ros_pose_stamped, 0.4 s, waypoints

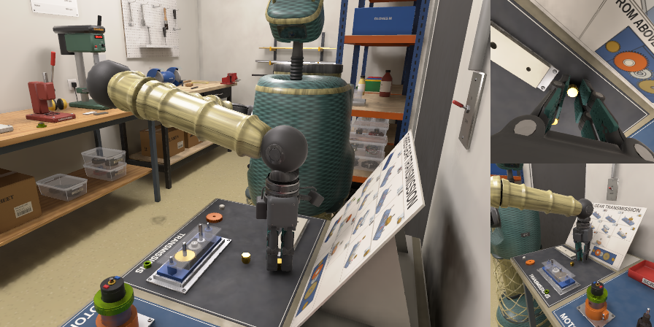R 637 122 26, 1 0 -100, 94 33 1, 21. Camera 1208 270 429, -88 -35 -32, -37 93 1
pose: {position: {x: 0.6367, y: 0.1219, z: 0.0258}, orientation: {x: 0.579, y: 0.816, z: 0.004, w: 0.002}}
gripper: {position: 0.0207}

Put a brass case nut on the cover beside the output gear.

pose: {position: {x: 0.6370, y: 0.1218, z: 0.0301}, orientation: {x: 0.570, y: 0.822, z: 0.004, w: 0.002}}
gripper: {position: 0.0079}
